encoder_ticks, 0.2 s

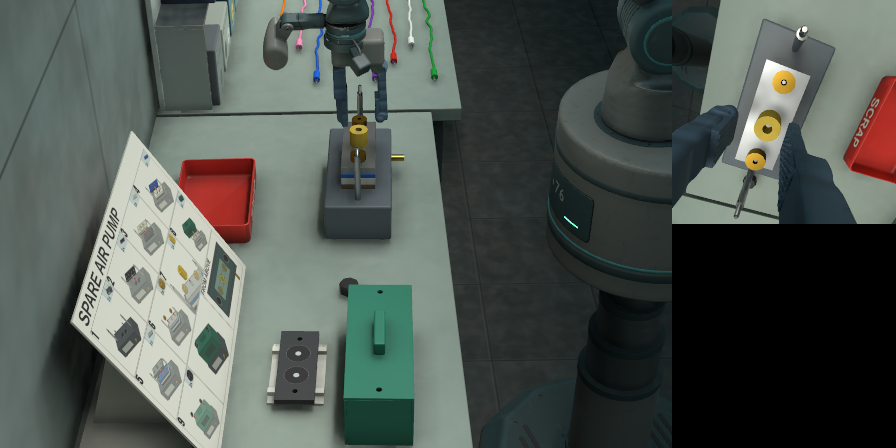R joints 19 26 113 1 41 87, 498 -159 177, 0 1 -100, 96 -28 0, 44. Torso joints 264. Camera 965 1348 1146, -22 -77 -60, -95 30 -2
2262,2349,3331,2055,2512,3035,44,264

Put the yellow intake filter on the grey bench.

2272,2357,3331,2049,2502,3070,44,264
